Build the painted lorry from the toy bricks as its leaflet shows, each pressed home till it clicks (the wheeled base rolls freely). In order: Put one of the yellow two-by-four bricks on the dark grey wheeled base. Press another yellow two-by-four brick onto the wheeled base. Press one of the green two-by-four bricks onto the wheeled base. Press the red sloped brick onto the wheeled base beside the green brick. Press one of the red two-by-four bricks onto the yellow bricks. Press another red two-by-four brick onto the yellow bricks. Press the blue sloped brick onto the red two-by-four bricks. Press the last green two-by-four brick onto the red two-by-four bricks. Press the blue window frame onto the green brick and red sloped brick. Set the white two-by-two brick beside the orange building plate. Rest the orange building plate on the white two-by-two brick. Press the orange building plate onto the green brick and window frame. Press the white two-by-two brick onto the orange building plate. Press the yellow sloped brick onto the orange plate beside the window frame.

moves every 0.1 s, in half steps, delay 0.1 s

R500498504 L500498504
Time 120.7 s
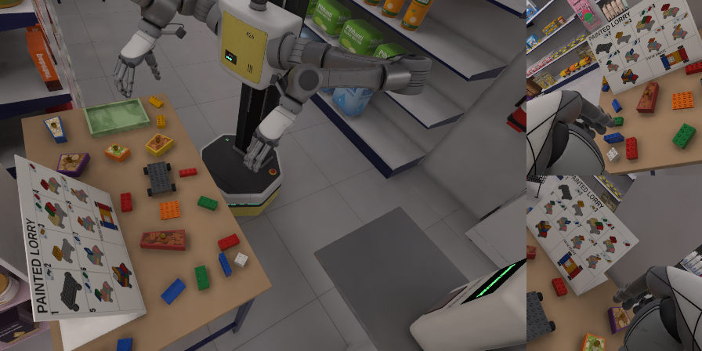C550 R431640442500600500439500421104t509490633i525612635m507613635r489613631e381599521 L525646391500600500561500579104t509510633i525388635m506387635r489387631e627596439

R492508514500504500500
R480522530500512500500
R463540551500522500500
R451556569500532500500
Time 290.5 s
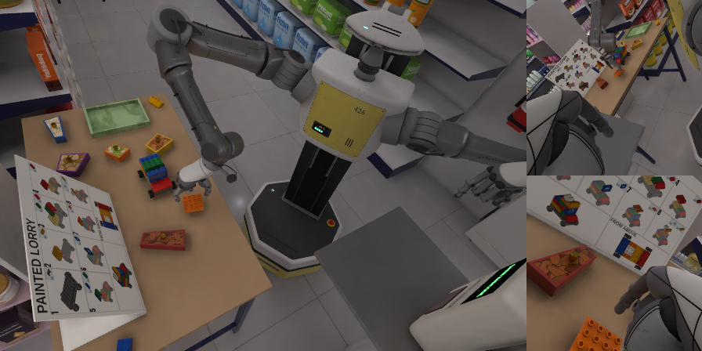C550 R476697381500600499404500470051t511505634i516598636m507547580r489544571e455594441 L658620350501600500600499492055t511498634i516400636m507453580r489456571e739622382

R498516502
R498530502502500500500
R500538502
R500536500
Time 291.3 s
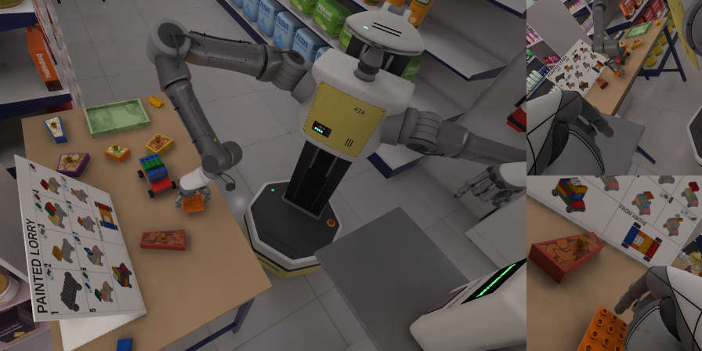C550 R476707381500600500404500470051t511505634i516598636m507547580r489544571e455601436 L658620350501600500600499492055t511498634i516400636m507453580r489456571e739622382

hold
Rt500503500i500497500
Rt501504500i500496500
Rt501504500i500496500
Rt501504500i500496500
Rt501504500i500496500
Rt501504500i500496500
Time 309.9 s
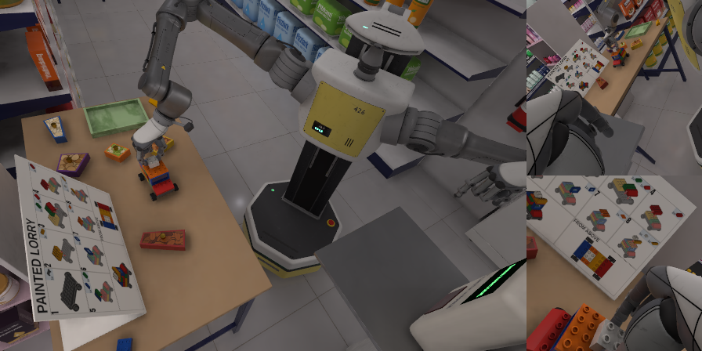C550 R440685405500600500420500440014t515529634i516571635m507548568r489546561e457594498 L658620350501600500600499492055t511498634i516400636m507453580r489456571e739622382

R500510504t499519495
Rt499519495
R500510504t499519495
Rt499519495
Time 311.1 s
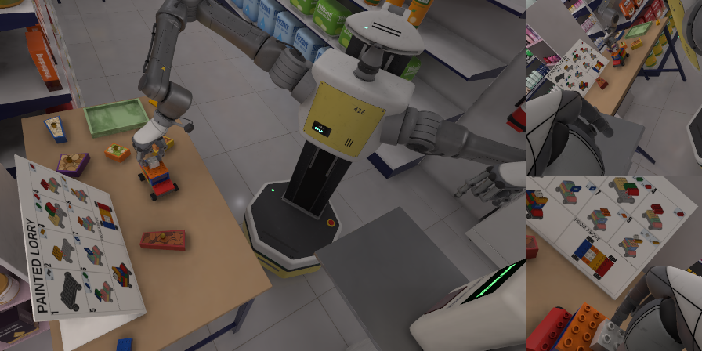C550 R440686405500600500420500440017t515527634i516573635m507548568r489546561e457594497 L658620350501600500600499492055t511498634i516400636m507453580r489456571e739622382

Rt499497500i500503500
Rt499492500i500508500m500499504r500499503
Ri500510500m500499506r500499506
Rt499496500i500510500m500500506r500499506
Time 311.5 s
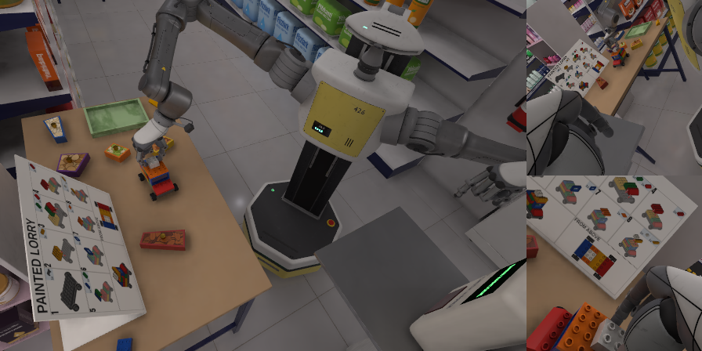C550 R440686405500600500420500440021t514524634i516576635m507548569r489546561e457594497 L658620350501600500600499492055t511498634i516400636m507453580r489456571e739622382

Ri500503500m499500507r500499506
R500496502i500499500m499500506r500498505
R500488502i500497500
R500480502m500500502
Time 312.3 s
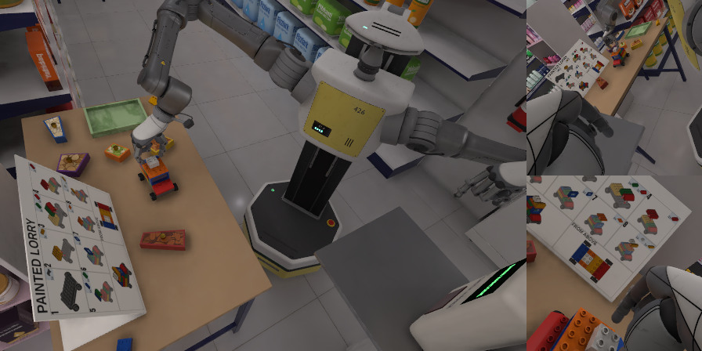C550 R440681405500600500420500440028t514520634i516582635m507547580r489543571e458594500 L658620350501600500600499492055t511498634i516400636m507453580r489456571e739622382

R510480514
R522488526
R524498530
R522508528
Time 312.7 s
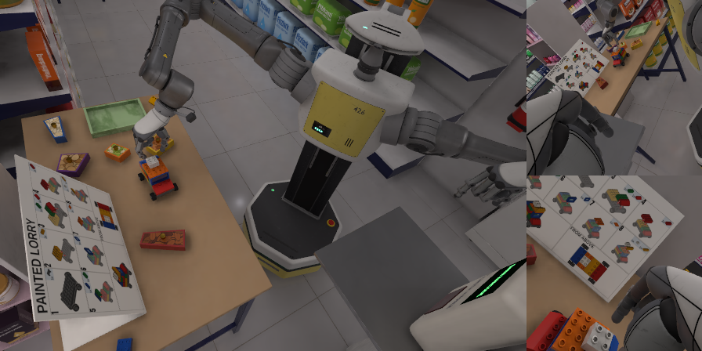C550 R442677408500600500420500440028t514520634i516582635m507547580r489543571e460595505 L658620350501600500600499492055t511498634i516400636m507453580r489456571e739622382

R514516518
R504522506
R500524500
R500522500
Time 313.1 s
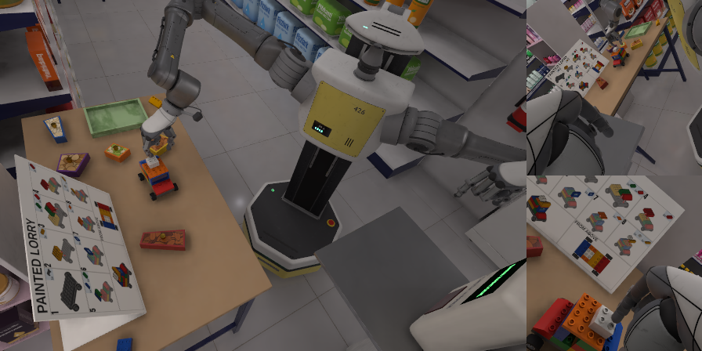C550 R446681412500600500420500440028t514520634i516582635m507547580r489543571e460596507 L658620350501600500600499492055t511498634i516400636m507453580r489456571e739622382

R502520502
R500524504i500501501
R498524506
Ri501501502
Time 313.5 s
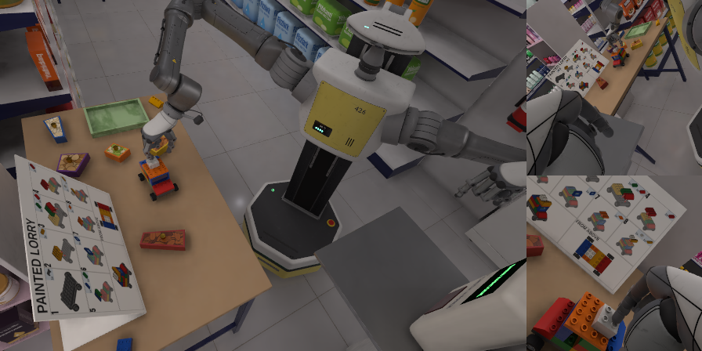C550 R446683411498600499420498440028t514520634i516581634m507547580r489543571e460596506 L658620350500600500600500492055t511498634i516400636m507453580r489456571e739622382

R498518506
R500510506i501502502
R500504504
R498498504
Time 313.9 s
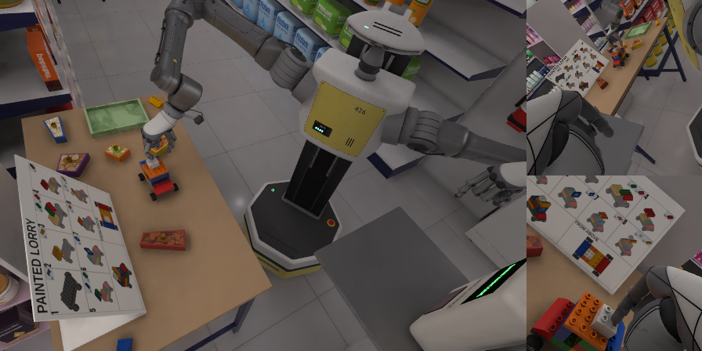C550 R446682411498600499420497440028t514520634i516581635m507547580r489543571e460596506 L658620350500600500600500492055t511498634i516400636m507453580r489456571e739622382

R500488504
R500476502
R502480502
R502490502i500499499
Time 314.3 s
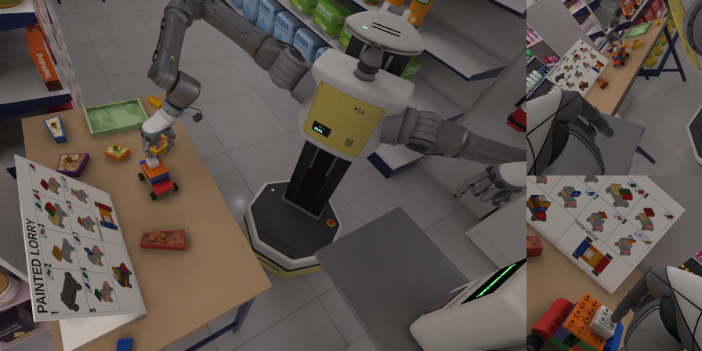C550 R445680412499600500420500440029t514520634i517582636m507547580r489543571e461596508 L657620350501600500600499492055t511498634i516400636m507453580r489456571e739622382

hold
hold
R500480502i499500500
R500460502
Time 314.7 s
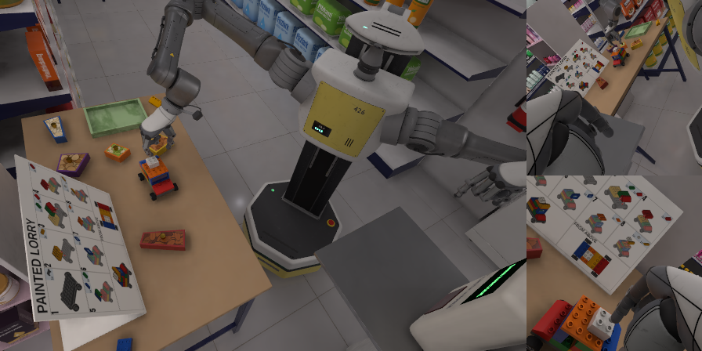C550 R445679412500600500420500440028t514520634i517581635m507547580r489543571e461596508 L658620350501600500600499492055t511498634i516400636m507453580r489456571e739622382

R502452504
R502454502
R500472502
R500490500
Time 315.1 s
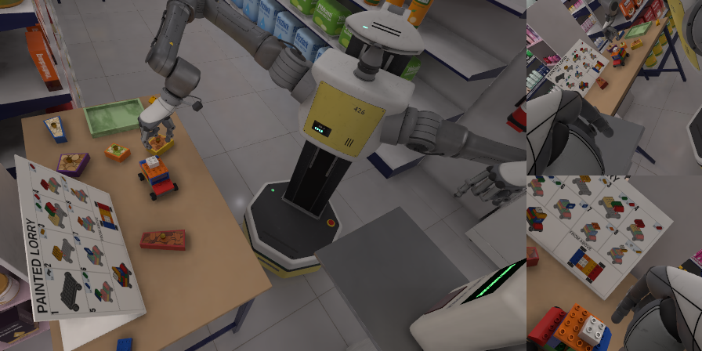C550 R446669412500600500420500440028t514520634i516582636m507547580r489543571e463596512 L658620350501600500600499492055t511498634i516400636m507453580r489456571e739622382

hold
hold
hold
Rt499497501i501505501m500500505
Rt498488502i502512502m499505524
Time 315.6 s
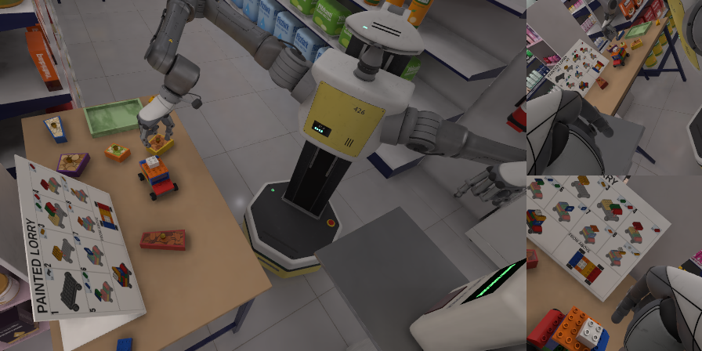C550 R445668412500600500420500440028t514520634i516582636m507547580r489543571e463596512 L658620350501600500600499492055t511498634i516400636m507453580r489456571e739622382

Rt496478501i506522501m498530547
Rt496477499i507521499m500556547
Rt497482497i507517497m501553528
Rm502536507
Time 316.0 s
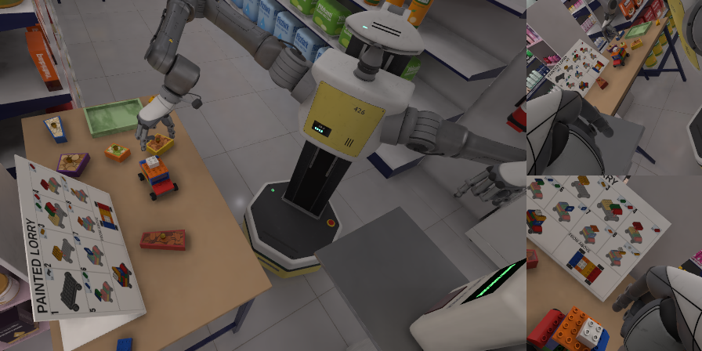C550 R445668412500600500420500440074t510499635i522604637m505575628r489543571e463596512 L658620350501600500600499492055t511498634i516400636m507453580r489456571e739622382

Rm501516500
hold
hold
R492506524500510500500t501504501i500496501m500498500
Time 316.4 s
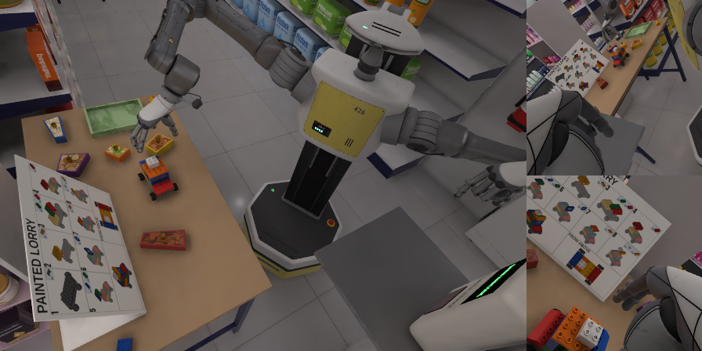C550 R445668412500600500420500440104t509490633i525612635m507612635r489543571e463596512 L658620350501600500600499492055t511498634i516400636m507453580r489456571e739622382

R483516550498522500500t501508501i500492501m500494500
R473526576498532500500m500491500
R467532597500540500500t501504500i500496500m500495500
R466538603500544500500t501503500i500496500m500495500
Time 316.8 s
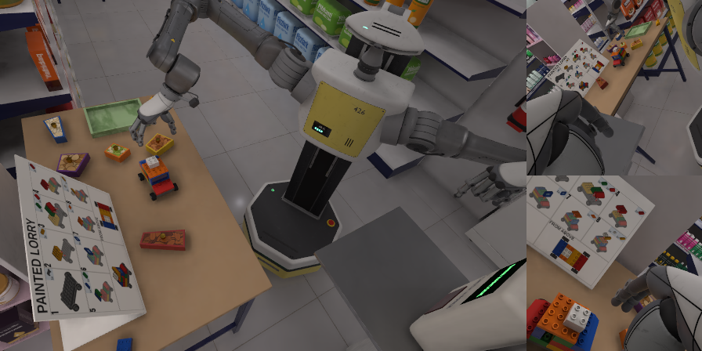C550 R442672421500600500412500453093t510497634i525605636m507606635r489543571e466599519 L658620350501600500600499492055t511498634i516400636m507453580r489456571e739622382

R464542605502542500500t501504500i500496500m500495500e535522551
R464544605502540500500t500502500i500499500m500499500e537522551
R466542605500538502500t500509501i500497500m500496500r500500499e539516545
R468542605502538502500t500501500i500500499m500499500r499500500e535512537
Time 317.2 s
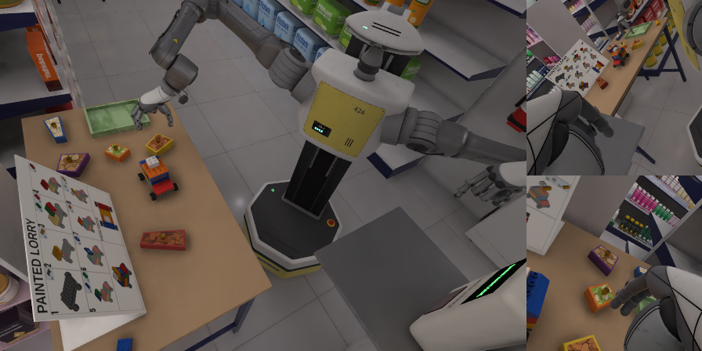C550 R434681444500600499401500483084t510501634i525601636m507601635r489543571e474604531 L658620350501600500600499492055t511498634i516400636m507453580r489456571e739622382

R468542607502538500500t500504500i500499500m500497500r500500499e535514535
R468538607500536500500t500511500i500495501m500494500r500500498
R468536609500534500500t500498499i500499500m500501500r501500500e532490526
R470530610502534500500t499495499m500502500r500500501e526476516
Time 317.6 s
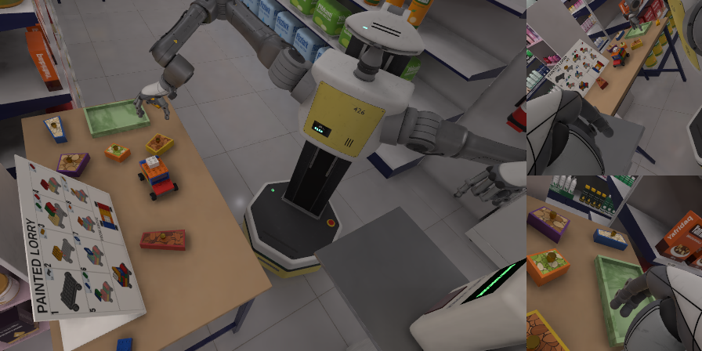C550 R426690467500600499401500511075t511507634i525599636m507597635r489543570e483606540 L658620350501600500600499492055t511498634i516400636m507453580r489456571e739622382

R472522610502536502500e522472510
R474516612502536502500e520468506
R474512612500534500500i500501500e518470504
R478510602500532500500e510470498
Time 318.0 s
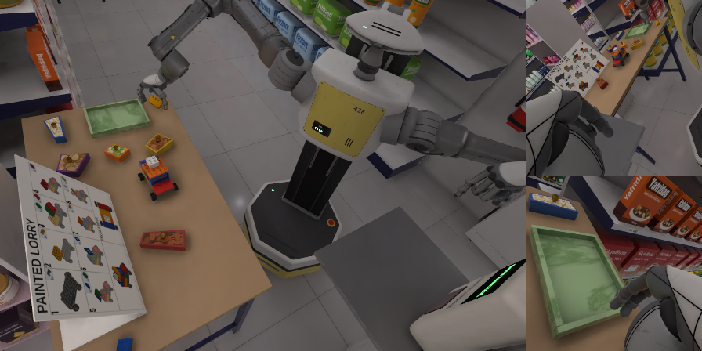C550 R420696492500600499407500537080t511502633i525599635m507599635r489543571e489600542 L658620350501600500600499492055t511498634i516400636m507453580r489456571e739622382

R481512590502528500500
R489516562502518502500
R494518532502510502500e490494490
R498512514e488492488
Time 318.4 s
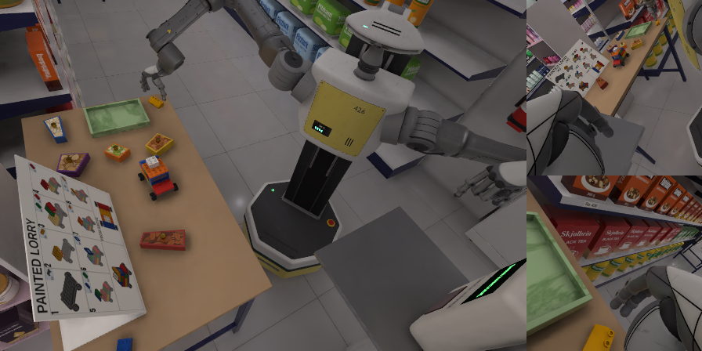C550 R416699511500600499417500555081t511502633i525600635m507599635r489543571e490596542 L658620350501600500600499492055t511498634i516400636m507453580r489456571e739622382

hold
R502498500500500500500
hold
R500502498t501503500i500498500m500498500
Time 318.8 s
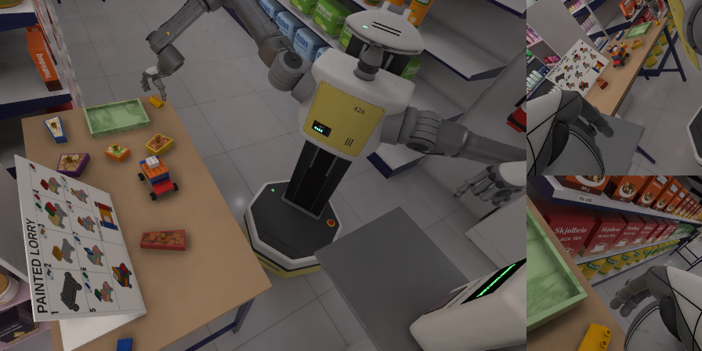C550 R415701513500600500418500557081t511502633i525600635m507599635r489543571e489595541 L657620350501600500600499492055t511498634i516400636m507453580r489456571e739622382

R500516494t501507500i500495500m500495500
R500532492i500494500m500495500
R500538494t501506500i500494500m500495500
R500534498t501506500i500495500m500495500
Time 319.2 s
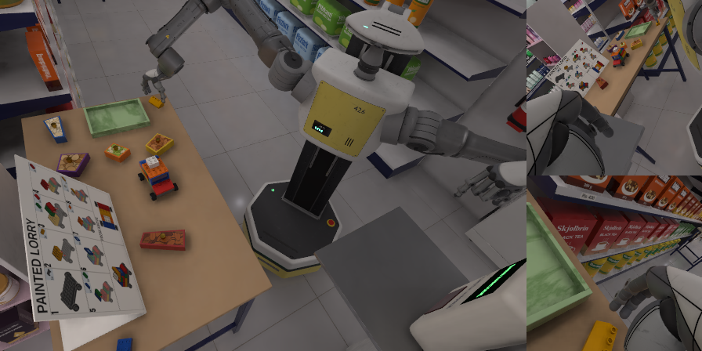C550 R415705512500600500418500557071t512508633i525595635m507595635r489543571e485596539 L658620350501600500600499492055t511498634i516400636m507453580r489456571e739622382

R500524500i500495500m500495500
R502514500t501505500i500495500m500495500
Rt500500501i500499500m500495500
Rt501512500i500494500m500495499r500500499
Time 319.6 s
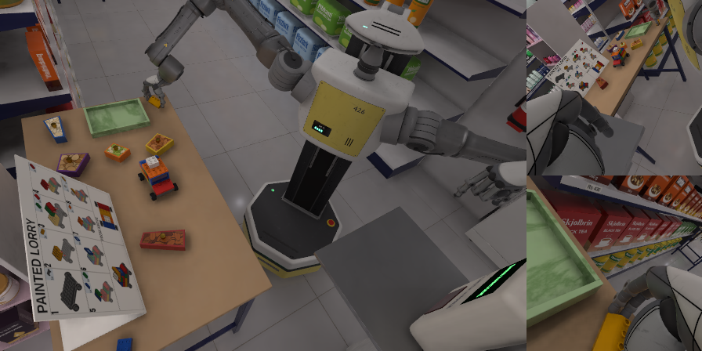C550 R415711511500600500418500557061t512512633i525590635m507590635r489543571e481597535 L657620350501600500600499492055t511498634i516400636m507453580r489456571e739622382

Rt502527496i499488499m500489498r500500497
Rt503538491i499482498m500484496
Rt503536491r500500497
Rt503537491i498480497m499481496r500500497
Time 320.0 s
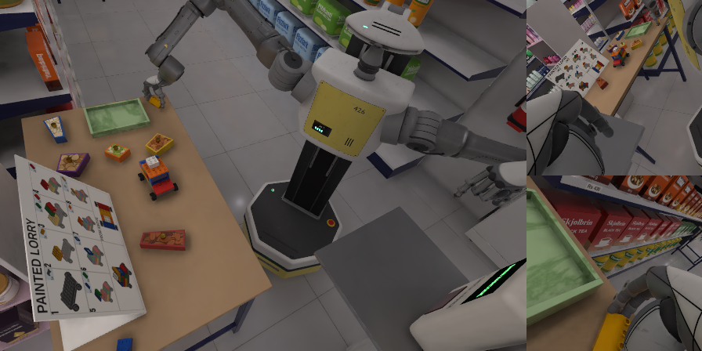C550 R415711511500600500418500557058t513515634i526589635m507589635r489543568e481597535 L658620350501600500600499492055t511498634i516400636m507453580r489456571e739622382

R500500500t503536491r500500497
Rt503536491r500501497
R502490498t503537491r500501497
R502472494500504498500t503537491r500501497e516500514
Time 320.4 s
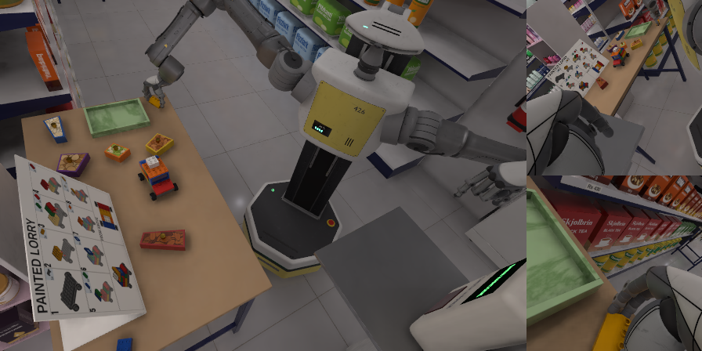C550 R415711511500600500418500557057t513515634i525589635m506589635r489544564e481597535 L658620350501600500600499492055t511498634i516400636m507453580r489456571e739622382

R508452476500516500500t503537491r500501497e516500514
R515434448500530500500t503537490e500496498
R521432424500542500500t503537490r500501498e478500480
R525444410500548500500t503537491r500501499e455506461
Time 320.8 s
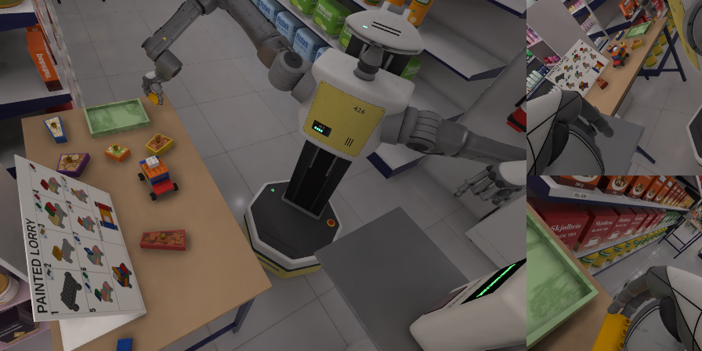C550 R417699503500600500428500570057t513515634i525589635m506589635r489545561e483596537 L658620350501600500600499492055t511498634i516400636m507453580r489456571e739622382

R525454404500550498500t503537491e441506445
R527458402500552498500t503537491r500501500e435506431
R526462400500552498500t503537490
R528464398500550498500t503537490
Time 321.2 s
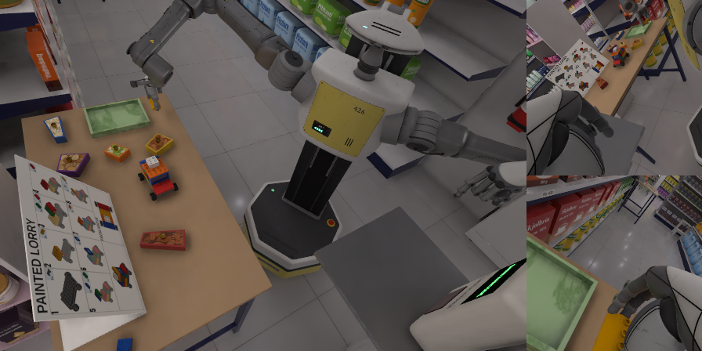C550 R423689482499600499460500592057t513515634i525589635m506589635r489547560e472597527 L657620350501600500600499492055t511498634i516400636m507453580r489456571e739622382

R530464396500550498500t503537491
R530466394500550498500t502537491
R530468392500550500500t502537491
R532470389500550500500t502537491
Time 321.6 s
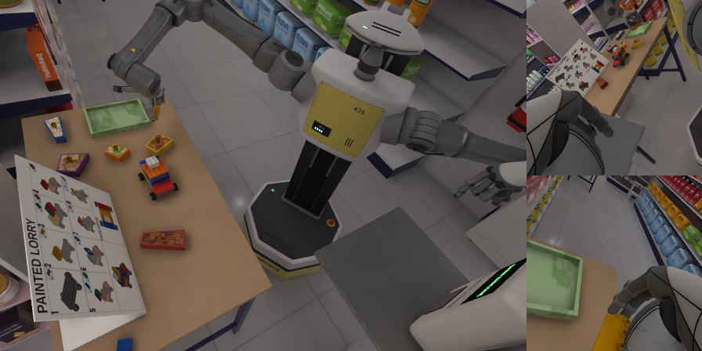C550 R429682459499600499497501600057t513515634i525589635m506589635r489547560e460598508 L657620350501600500600499492055t511498634i516400636m507453580r489456571e739622382

R532472387500550498500t502537491
R530476388500552498500t502537491e472500398
R528478388500552500500t502537491
R530480388498550500500t502537491
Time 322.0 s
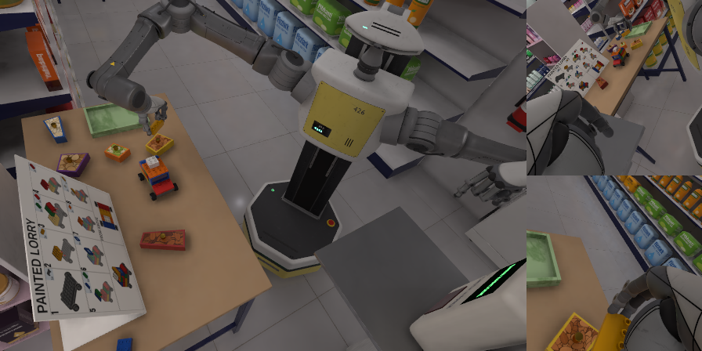C550 R435676435499600501535500594057t513515634i525589635m506589635r489547560e452599487 L657620350501600500600499492055t511498634i516400636m507453580r489456571e739622382

R530486390498550500500t502537491
R528492390498550500500t502537491
R524502396498548500500t502537491
R523516408498544500500t502537491
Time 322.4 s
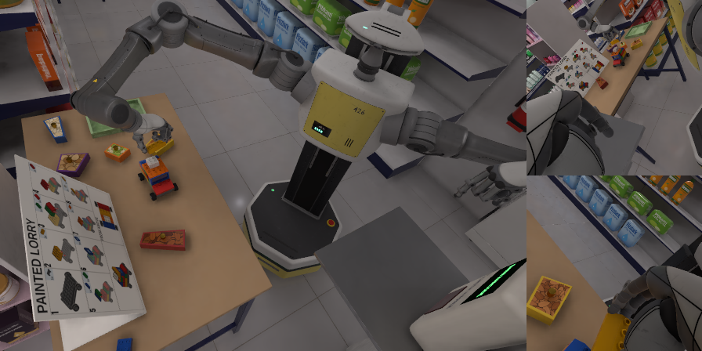C550 R442673410499600501567500574057t513515634i525589635m506589635r489547560e449601467 L658620350501600500600499492055t511498634i516400636m507453580r489456571e739622382

R517526434498532500500t502537491
R509526466498516500500t502537491
R504518490t502537491
R500508500t502537491
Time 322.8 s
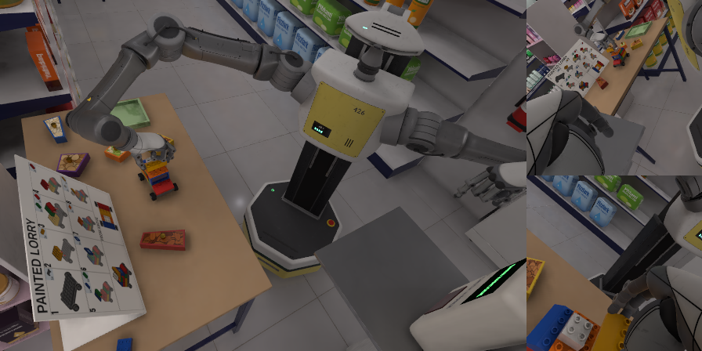C550 R444679398500600502580499560057t513515634i525589635m506589635r489547560e449606456 L658620350501600500600499492055t511498634i516400636m507453580r489456571e739622382

R500502500t502537491
Rt501537491
Rt501537491
Rt501537491
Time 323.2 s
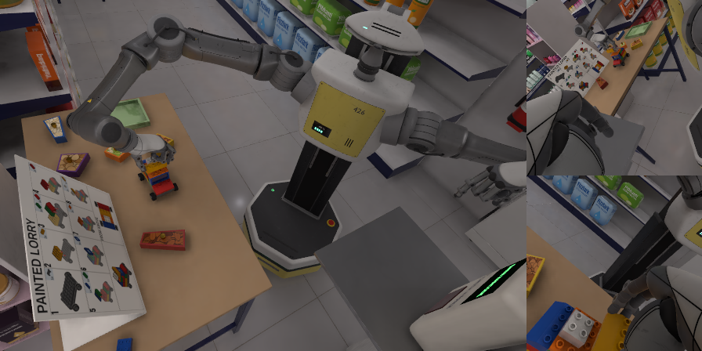C550 R444679398500600501580500560057t513515634i525589635m506589635r489547560e449607456 L658620350501600500600499492055t511498634i516400636m507453580r489456571e739622382

R502498504t501537491
R502500506t501537491
R504502508t501537491
R502510508t501537491
R500516504t501537491
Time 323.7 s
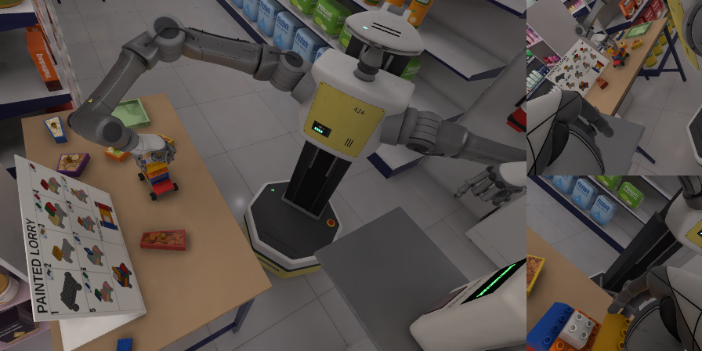C550 R445680398499600501580500560057t513515634i525589635m506589635r489547560e449607456 L658620350501600500600499492055t511498634i516400636m507453580r489456571e739622382

R498516504t501537491
R498514506t501537491
R498510508t501537491
R498508506t501537491
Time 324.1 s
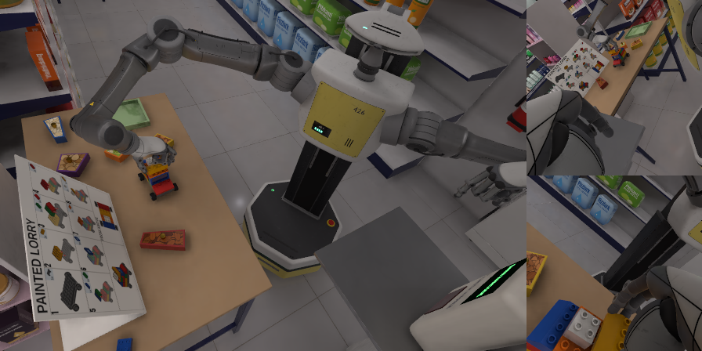C550 R444683399500600501580500560057t513515634i525589635m506589635r489547560e449608456 L658620350501600500600499492055t511498634i516400636m507453580r489456571e739622382

R498506504t501537491
R500506502t501537491
R502506502t501537491m500482496
R502506502t501537491
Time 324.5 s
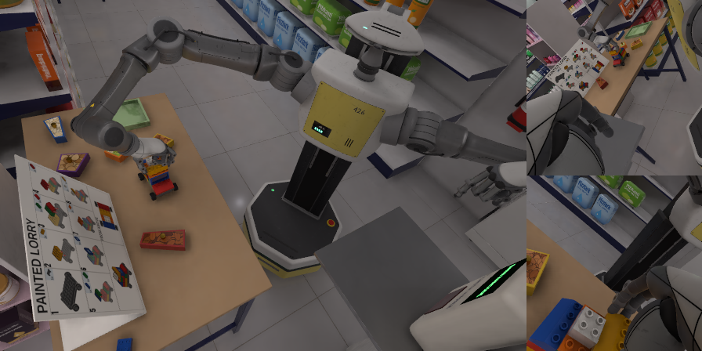C550 R444685400500600501580500560057t513515634i525589635m506589635r489547560e448609457 L658620350501600500600499492055t511498634i516400636m507453580r489456571e739622382

R500508500t500537491
R500512500t500537491
R500518502t500536491
R500526502500502500500t500537491e500506492
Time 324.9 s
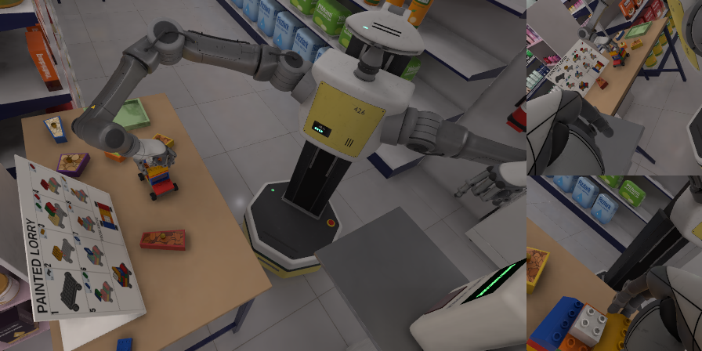C550 R444686400500600501580500560057t513515634i525588635m507589635r489547560e448610456 L658620350500600500600500492055t511498634i516400636m507453580r489456571e739622382

R498532502t503537491
R498532504t503537491
Rt503537491
Rt503538491
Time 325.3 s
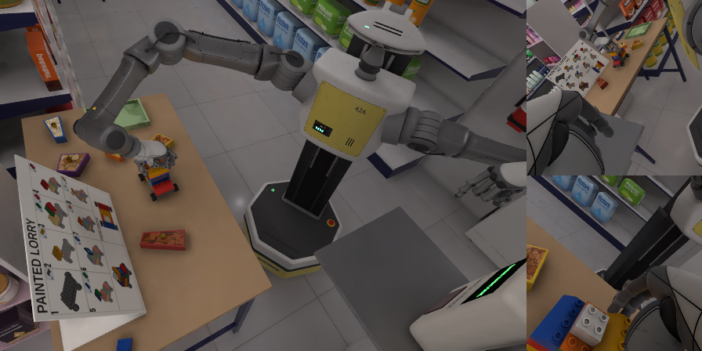C550 R445687399500600500581500559057t513514634i525587635m507588634r489547560e448610455 L658620350500600500600500492055t511498634i516400636m507453580r489456571e739622382

Rt503538491i499482498
Rt503538491
Rt503538491
R496516504t503538491
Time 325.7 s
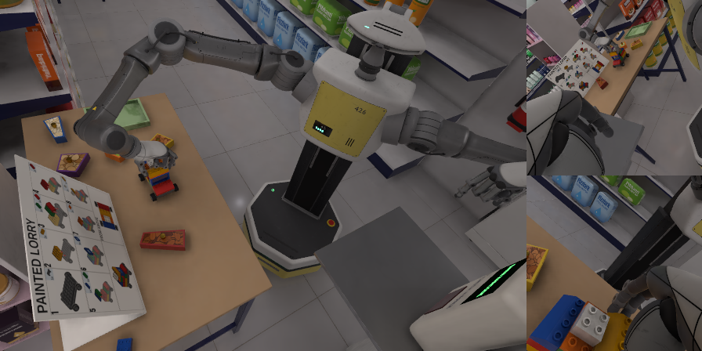C550 R445688399500600500581500559057t513514634i526587635m507588634r489547560e448610455 L658620350500600500600500492055t511498634i516400636m507453580r489456571e739622382

R496498504t503538491
R496492504t503538491
Rt503537491m499482496
Rt503537491
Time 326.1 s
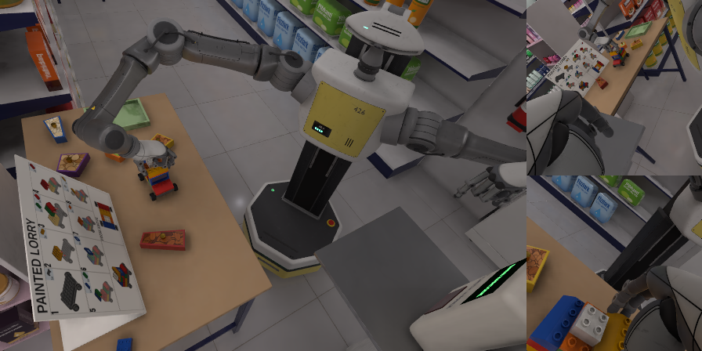C550 R444687399500600501581500559057t513515634i526588635m507588635r489547560e448610456 L657620350501600500600499492055t511498634i516400636m507453580r489456571e739622382

Rt503537491
Rt503537491
Rt503537491
Rt503537491
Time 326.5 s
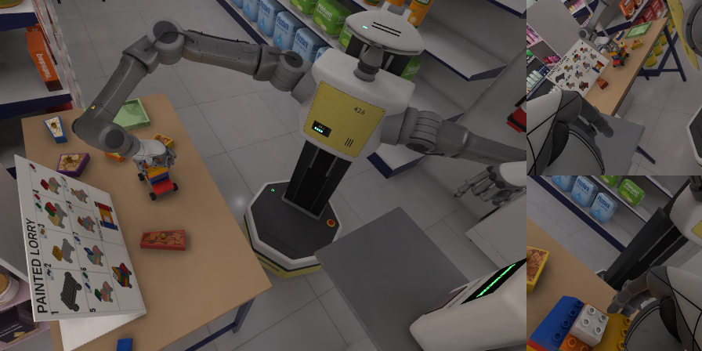C550 R444687400500600501581500559057t513514634i526588635m507588635r489547560e448609456 L658620350501600500600499492055t511498634i516400636m507453580r489456571e739622382

R502500502t503537491
R502504502t503537491
R502506502t503537491
Rt503537491
Rt503538491
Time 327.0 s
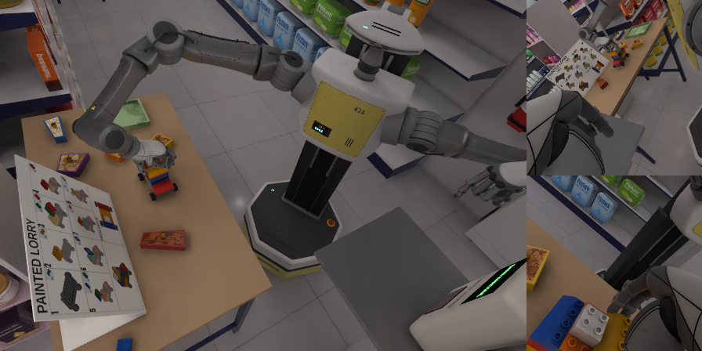C550 R444687399500600501581500559057t513514634i526588635m507588635r489547560e448610456 L658620350501600500600499492055t511498634i516400636m507453580r489456571e739622382

Rt503538491
R500504504t503536492m500483496
R500502504t501518498i499491500m500492499
R500500504t500499500i500500501m499500500
